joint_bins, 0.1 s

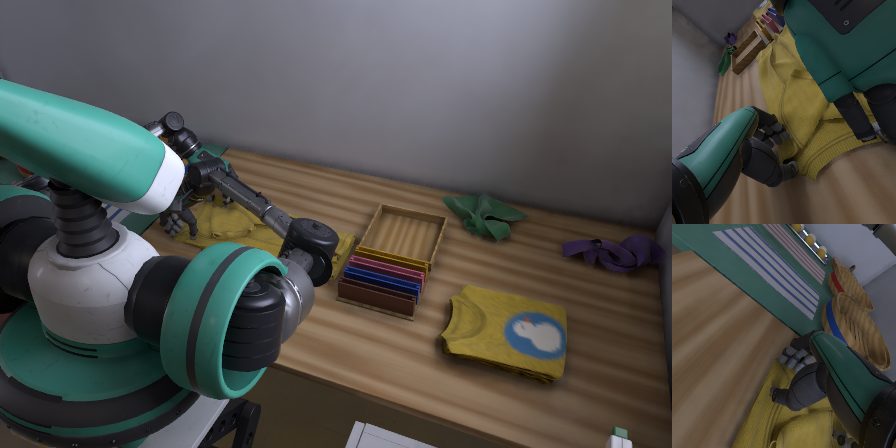R joints 72 -2 -76 72 75 -61 -25, 435 218 857, 0 0 -100, -2 100 0, 36, tips 15 21 124, 21 72 125, 3 73 125, -12 73 122, -27 74 109. L joints 70 38 -57 61 100 -82 -77, 579 208 857, 0 -1 -100, 1 100 -1, 35, tips 15 -21 124, 21 -72 125, 4 -72 125, -12 -73 122, -28 -75 109. Torso joints 239. Base. Camera -298 -504 1680, 70 30 -65, 37 -93 -3

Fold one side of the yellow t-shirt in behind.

128 129 128 128 128 128 128 73 128 128 128 128 128 128 128 128 128 128 128 128 128 128 128 128 127 128 128 128 128 128 69 128 128 128 128 129 128 128 128 128 128 128 128 128 128 128 128 128 128 128
